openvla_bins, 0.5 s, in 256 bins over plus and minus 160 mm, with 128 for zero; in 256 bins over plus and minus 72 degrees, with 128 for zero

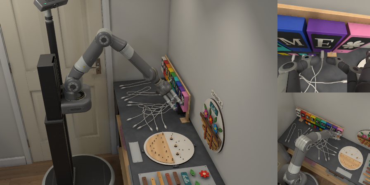R 261 50 2192, 65 64 40, 13 42 -90, 16, tips 0 -23 159, 30 126 155, 0 16 160, -30 124 158. Base. Camera 2144, -1 -86 -50

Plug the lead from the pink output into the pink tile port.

68 118 103 127 135 149 35 128 129 127 128 127 128 128 128 128 128 129 127 128 128 128
